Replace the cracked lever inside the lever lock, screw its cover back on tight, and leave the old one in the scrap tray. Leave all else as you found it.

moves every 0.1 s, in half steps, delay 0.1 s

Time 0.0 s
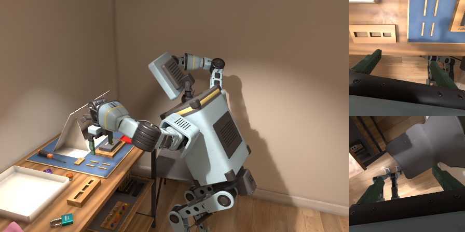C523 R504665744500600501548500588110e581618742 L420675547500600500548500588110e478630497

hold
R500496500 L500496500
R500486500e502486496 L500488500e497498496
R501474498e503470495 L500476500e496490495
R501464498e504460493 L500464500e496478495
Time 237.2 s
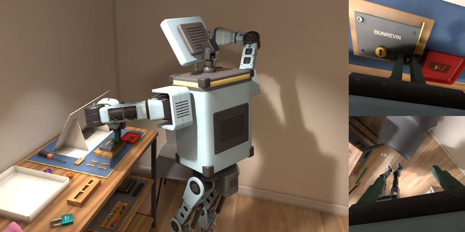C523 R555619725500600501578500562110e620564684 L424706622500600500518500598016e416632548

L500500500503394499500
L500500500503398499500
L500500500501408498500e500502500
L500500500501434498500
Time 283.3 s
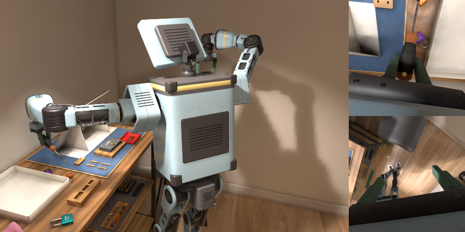C523 R556619701500600501590500545110e613565647 L343680566501600501459502409033e390616505

B505512496
B503507498
hold
hold
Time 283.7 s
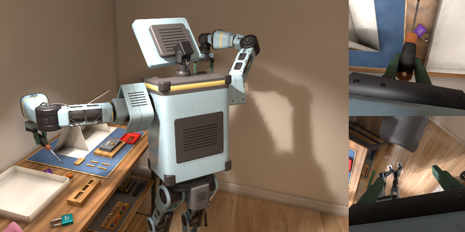C523 R553619700500600501590499544110e608565646 L338680568501600501458502409033e383616506

L498508521
L491520545499500502500
L485530560
L484530566499500502500
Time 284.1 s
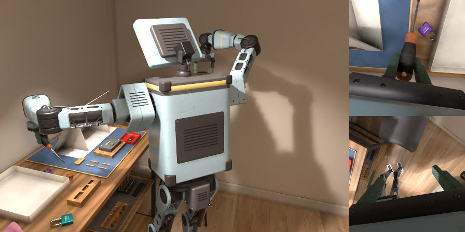C523 R553619700500600501590500544110e608565646 L337683574501600501458501409033e381621510

L490530555
L492528538498500504500
L494530520
L495534509
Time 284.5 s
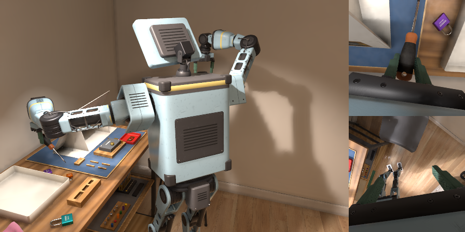C523 R553619700500600501590500544110e608565646 L334690584500600500458500409033e379632522

L488536505
L485534508
L484536510
L484538510
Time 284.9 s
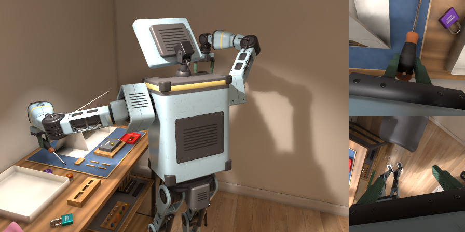C523 R553619700500600500590500544110e608565646 L332698586501600499458500409033e379636526

L486536506
L487536507502500501500
L489536508
L490538506
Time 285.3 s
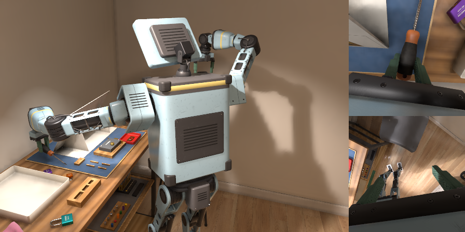C523 R553619700500600501590500544110e608565646 L329706587501600499458500409032e379640531

L491538504
L494532504
L496518503
hold
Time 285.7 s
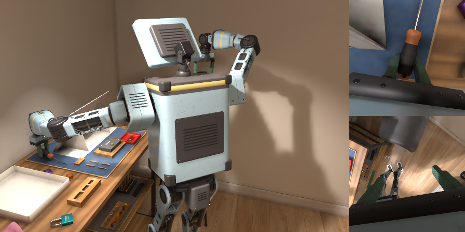C523 R553619700500600500590500544110e608565646 L327713588501600499458500409032e380644535

hold
hold
L497504501
L497508501
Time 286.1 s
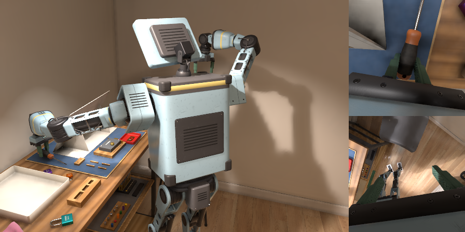C523 R553619700500600500590500544110e608565646 L327713588501600499458500409031e380644535

L497512501
L499514502
L499514502
L497512501
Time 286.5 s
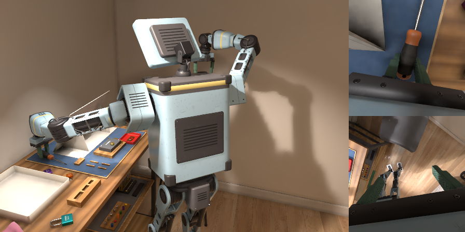C523 R553619700500600500590500544110e608565646 L327716588501600499458500409032e380645536

L500500500500500500500
hold
L497500501501500503500
hold
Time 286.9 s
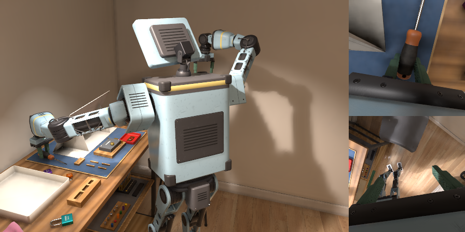C523 R553619700500600500590500544110e608565646 L327716588501600499458500409031e380645536

L498500499
hold
L498500499500500500511
L498500499502500501500
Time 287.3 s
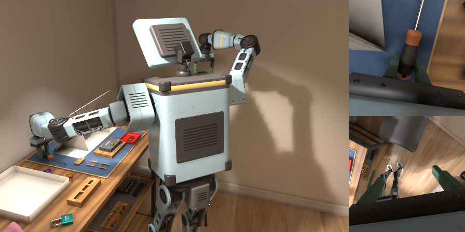C523 R553619700500600500590500544110e608565646 L327716588501600500458500409032e380645536

hold
hold
L499498502
L500482500
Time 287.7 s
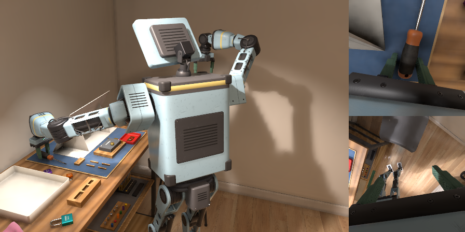C523 R553619700500600501590500544110e608565646 L327716588500600500458500409042e380645535

L501464498
L501450494
L505446487499500502503
L509434473
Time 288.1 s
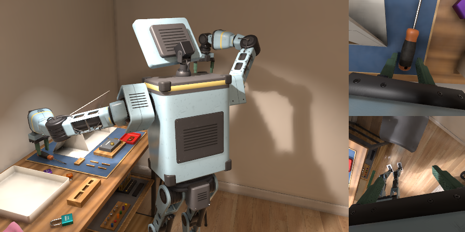C523 R553619700500600500590500544110e608565646 L327707587500600500458500409044e380642533

L515422458501500498503
L516416452
L516418452
L513434462
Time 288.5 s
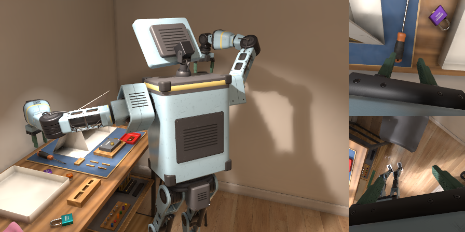C523 R553619700500600500590500544110e608565646 L330689578499600501458500409048e379632521

L508456475
L505480487
hold
L500500500
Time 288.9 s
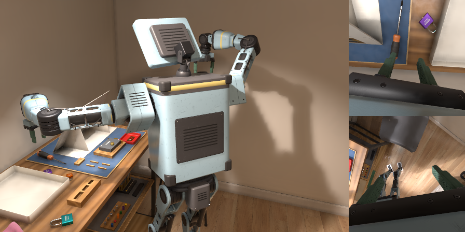C523 R553619700500600500590500544110e608565646 L332681574499600501458500409048e380625514

hold
hold
hold
hold
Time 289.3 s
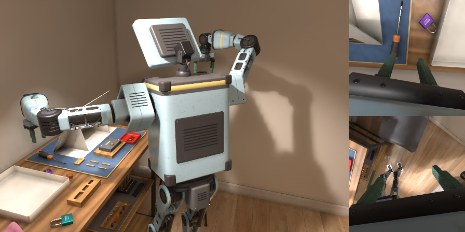C523 R553619700500600500590500544110e608565646 L332681574500600501458500409048e380625514

hold
hold
hold
hold
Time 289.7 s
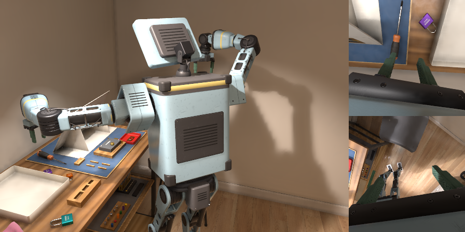C523 R553619700500600501590500544110e608565646 L332681574500600501458500409048e380625514

done
